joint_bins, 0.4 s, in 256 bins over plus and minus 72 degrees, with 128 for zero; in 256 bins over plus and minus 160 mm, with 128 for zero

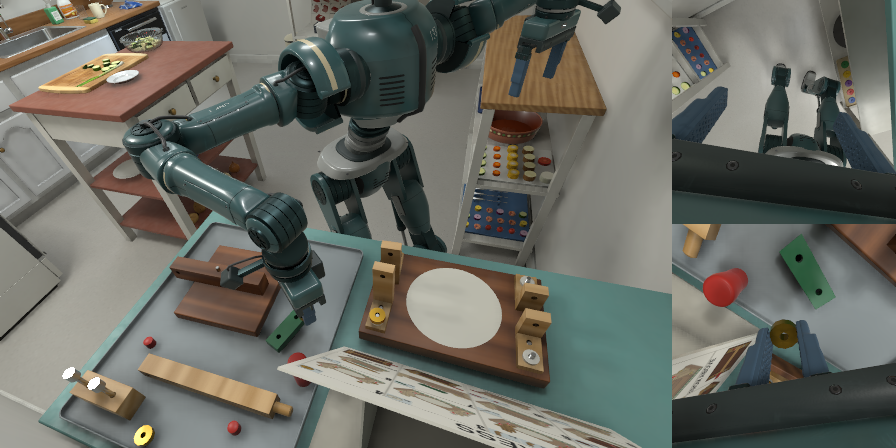R joints 68 92 -69 110 -90 88 -66, 356 -467 108, 2 0 -100, -99 10 -2, 26. L joints 125 49 -91 124 -57 97 -103, 313 163 286, 0 0 -100, 0 -100 0, 110. Torso joints 415. Base. Camera 663 -563 613, -61 36 -70, 59 80 -10

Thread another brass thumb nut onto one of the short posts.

131 102 132 121 121 137 116 1 128 128 128 128 128 128 128 255 128 128 128 128
